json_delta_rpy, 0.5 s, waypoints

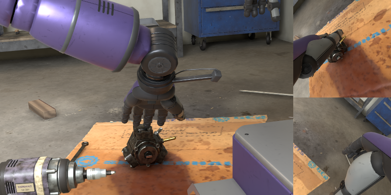R 877 -143 458, 0 0 -100, 100 0 0, 168, tips 26 -19 216, 37 183 218, 7 183 219, -22 184 213, -49 181 180. L 551 302 130, -7 8 -99, -99 8 7, 51, tips 97 -182 130, 47 -251 169, 4 -267 179, -31 -253 170, -70 -215 149. Camera -415 474 598, 95 -14 -30, -16 -98 -6

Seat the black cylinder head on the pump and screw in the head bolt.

{"right": {"position": {"x": 1.1, "y": 0.3, "z": -0.9}, "rotation": {"roll": 0.0, "pitch": 0.1, "yaw": 0.0}, "thumb": {"thumb_x": 0.0, "thumb_y": 0.2, "thumb_z": 0.1}, "index": {"index_x": 0.0, "index_y": -0.2, "index_z": 0.1}, "middle": {"middle_x": 0.0, "middle_y": -0.1, "middle_z": 0.0}, "ring": {"ring_x": 0.0, "ring_y": -0.2, "ring_z": 0.1}, "little": {"little_x": 0.0, "little_y": -0.1, "little_z": 0.1}}, "left": {"position": {"x": -17.3, "y": -4.3, "z": -2.0}, "rotation": {"roll": 0.1, "pitch": 1.1, "yaw": -0.4}, "grip": 0.30, "thumb": {"thumb_x": -0.5, "thumb_y": 0.1, "thumb_z": 0.3}, "middle": {"middle_x": 4.8, "middle_y": 1.0, "middle_z": 1.7}, "little": {"little_x": -0.3, "little_y": 0.6, "little_z": -0.1}}}
